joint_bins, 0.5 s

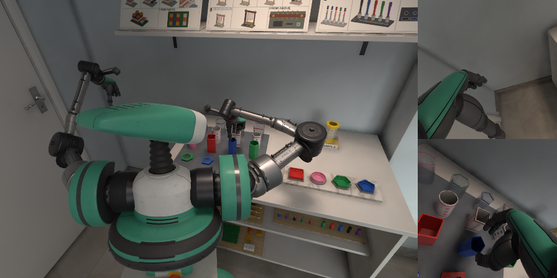R joints 129 64 -101 121 66 -88 84, 545 -246 129, -1 0 -100, 89 -47 -1, 47, tips 15 16 125, 24 78 125, 6 78 125, -10 40 66, -21 39 60. L joints 105 43 -42 73 58 -98 16, 669 328 287, 0 0 -100, -100 0 0, 96, tips 15 12 123, 21 -106 124, 4 -106 125, -13 -107 122, -28 -104 102. Torso joints 115. Base. Camera -380 -150 784, 81 2 -59, -1 -100 -5

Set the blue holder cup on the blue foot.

121 126 125 130 120 132 136 125 128 128 128 128 128 128 128 128 128 128 128 128 128 128 128 128 128 128 128 128 128 128 255 128 128 128 128 128 128 128 128 128 128 128 128 128 128 128 128 128 128 128
